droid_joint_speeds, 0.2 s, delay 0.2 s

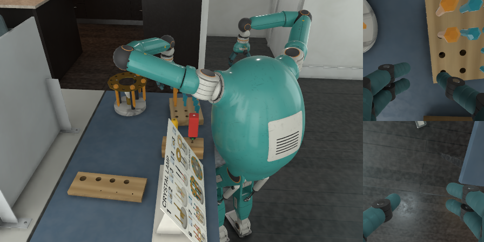R joints 113 80 -82 129 108 -84 2, 357 -196 219, 0 0 -100, 34 94 0, 58, tips 0 -38 145, 12 37 147, -12 36 147. L joints 108 83 -85 125 -77 81 -58, 386 239 188, 2 0 -100, -54 -84 -1, 33, tips 0 25 145, 12 -24 146, -12 -25 147. Torso joints 456. Base. Camera -784 790 933, 70 -38 -60, -47 -88 2

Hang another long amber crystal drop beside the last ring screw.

[0.01, 0.01, 0.00, 0.02, 0.00, 0.00, 0.02, 0.54, 0.000, 0.000, 0.000, 0.000, 0.000, 0.000, 0.000, 0.000, 0.000, 0.00, 0.01, 0.00, 0.02, 0.00, 0.00, 0.01, 0.74, 0.000, 0.000, 0.000, 0.000, 0.000, 0.000, 0.000, 0.000, 0.000, 0.000, 0.113, -0.073, 0.03]
